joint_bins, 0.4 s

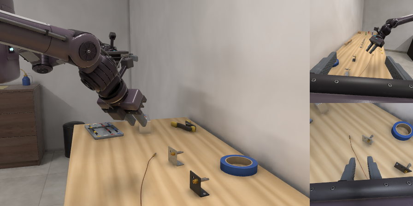R joints 62 89 -79 120 -32 5 -111, 487 -254 178, 50 51 -70, 75 -66 5, 26. L joints 23 58 -19 108 -45 39 -128, 493 114 335, 17 -98 -7, -99 -17 -2, 110. Torso joints 778. Camera 355 -1005 373, 23 95 -19, 97 -24 -1

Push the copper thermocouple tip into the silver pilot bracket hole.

128 72 104 96 148 112 121 61 128 128 128 128 128 128 128 255 128
